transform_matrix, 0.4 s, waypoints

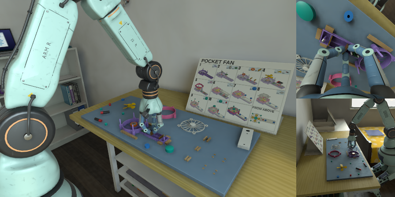R 364 -58 45, 0 1 -100, 1 100 1, 10, tips 0 -10 145, 13 8 147, -13 7 147. Base. Camera -111 -498 441, 67 64 -37, 67 -74 -6
matrix: -1.000 0.014 0.003 0.364 0.014 1.000 0.006 -0.058 -0.003 0.006 -1.000 0.045; gripper: 0.010; thumb: 0.000 -0.010 0.145; index: 0.013 0.008 0.147; middle: -0.013 0.007 0.147
base: 0.000 0.000 0.000

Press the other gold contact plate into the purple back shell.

matrix: -1.000 0.014 0.004 0.363 0.014 1.000 0.006 -0.058 -0.004 0.006 -1.000 0.045; gripper: 0.005; thumb: 0.000 0.005 0.139; index: 0.013 0.007 0.147; middle: -0.012 0.006 0.147
